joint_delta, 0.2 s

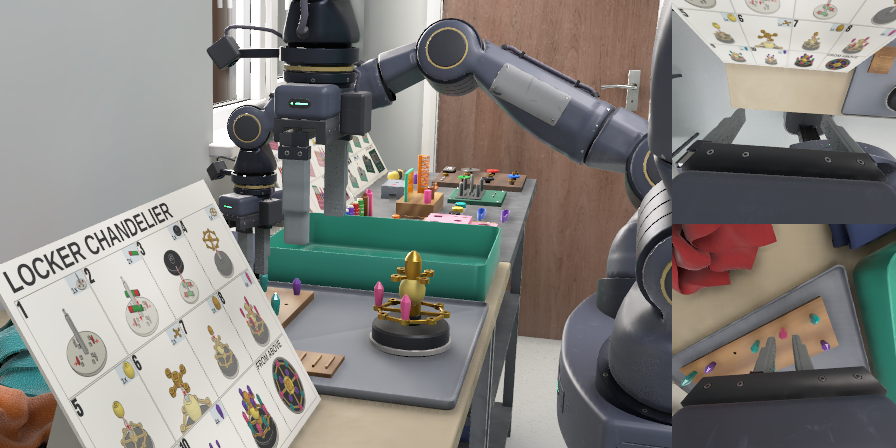R joints 2 63 -1 48 -20 70 26, 655 -241 70, 0 0 -100, -37 -93 0, 23. L joints -1 6 0 99 -21 76 7, 400 280 281, 0 0 -100, 0 -100 0, 110. Torso joints 513. Base. Camera 167 1071 461, 26 -94 -22, -96 -27 2

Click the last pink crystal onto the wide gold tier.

R502507499503499488501500 L500500500500500500500500 B500500500
